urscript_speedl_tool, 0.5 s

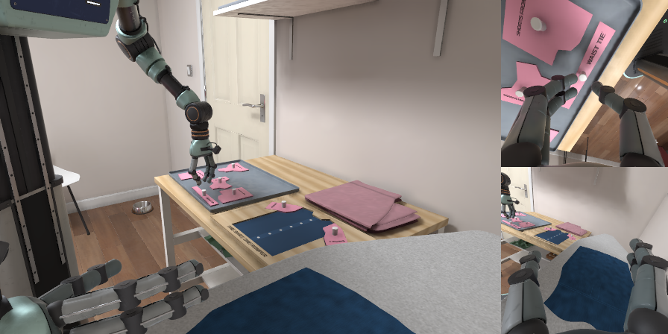R -111 202 285, 64 7 77, 75 -29 -60, 126, tips 0 -75 146, 12 74 147, -12 74 147. L -173 386 1098, 0 100 0, -61 0 -80, 20, tips 0 19 145, 12 -18 147, -12 -18 146. Base. Camera 457, 0 30 95, 100 1 0

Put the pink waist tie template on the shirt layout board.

speedl(in_tool([0.000, 0.000, 0.000, 0.00, 0.00, 0.00]), a=5) # right
rq_move(0) # right
set_thumb([0.000, 0.000, 0.000]) # right
set_index([0.000, 0.000, 0.000]) # right
set_middle([0.000, 0.000, 0.000]) # right
speedl(in_tool([-0.003, -0.004, 0.071, 0.00, 0.00, -0.02]), a=5) # left
rq_move(214) # left
set_thumb([0.000, 0.000, 0.000]) # left
set_index([0.000, 0.000, 0.000]) # left
set_middle([0.000, 0.000, 0.000]) # left
set_base([0.000, 0.000, 0.000])
